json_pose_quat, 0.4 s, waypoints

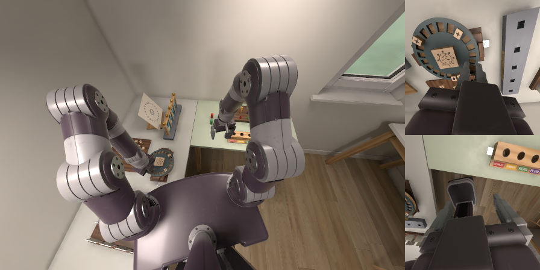R 358 -208 1008, 0 0 -100, 0 -100 0, 94. L 285 211 910, 0 1 -100, -77 63 1, 16. Base. Camera 8 -16 1644, 50 -12 -86, -23 -97 0
{"right": {"position": [0.358, -0.208, 1.008], "rotation": [0.000, 1.000, 0.000, -0.001], "gripper": 0.094}, "left": {"position": [0.285, 0.211, 0.910], "rotation": [0.000, -0.428, 0.904, 0.003], "gripper": 0.016}, "base": [0.000, 0.000, 0.000]}

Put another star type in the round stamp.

{"right": {"position": [0.357, -0.208, 1.009]}, "left": {"position": [0.282, 0.207, 0.907], "rotation": [-0.003, -0.412, 0.911, 0.000], "gripper": 0.000}, "base": [0.000, 0.000, -0.001]}
